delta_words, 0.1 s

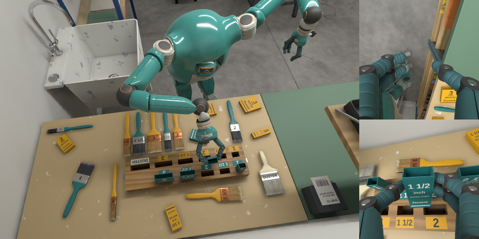R 99 856 266, 22 67 -71, -98 17 -13, 41, tips 0 -30 146, 12 28 147, -12 29 146. L 562 833 835, 1 100 1, 22 1 -98, 41, tips 0 29 146, 12 -29 147, -12 -29 147. Base. Camera 1010, -4 88 47, 100 5 0

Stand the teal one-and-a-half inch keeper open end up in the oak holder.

R right 44 up 2 near 19 tipnear 12 cw 2 tipleft 4 close 15t500505499i500495499m500496499 L right 0 tipaway 0 open 1t500500500i500500500m500500500 B500500500
